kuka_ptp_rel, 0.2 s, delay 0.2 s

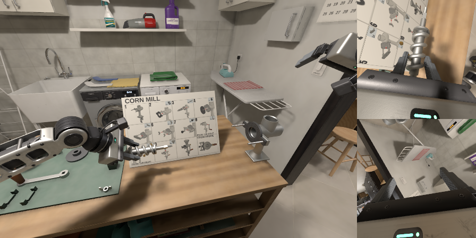R joints 69 38 -26 103 37 -91 51, 597 -269 1264, 88 0 -47, 18 93 33, 110. L joints 11 70 -14 127 68 -58 151, 434 257 996, 55 -36 -75, -82 -42 -39, 41. Torso joints 459. Base. Head 14 32. Camera 127 22 1354, 82 20 -53, 24 -97 0

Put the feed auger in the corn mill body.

R: PTP_REL {A1 -0.05, A2 0.00, A3 0.01, A4 -0.21, A5 0.02, A6 0.17, A7 -0.10}
L: PTP_REL {A1 10.58, A2 -9.64, A3 -7.39, A4 -3.40, A5 -3.39, A6 -7.91, A7 2.36}
L: GRIP(0.3)
